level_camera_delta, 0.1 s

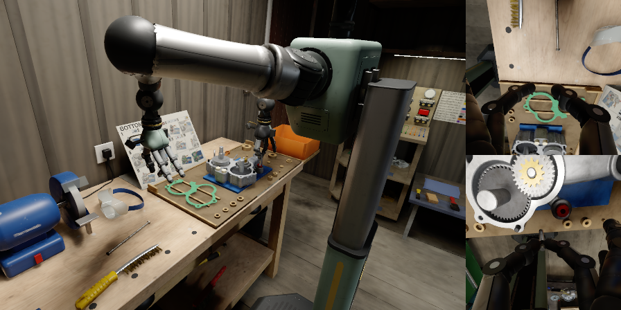R 149 471 1090, 1 100 0, 60 -1 80, 3, tips 0 -13 145, 23 83 143, 0 8 147, -23 85 142. L -235 401 765, 0 100 0, -79 0 61, 21, tips 0 20 145, 23 -101 131, 0 -18 146, -23 -102 129. Base. Camera 632, 2 40 92, 100 -4 0

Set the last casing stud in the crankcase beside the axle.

R463491468500500500497t500506498i500496502m500491496r500495502 L500500500500500500501t500500500i500498498m500500500r500500500 B500500500
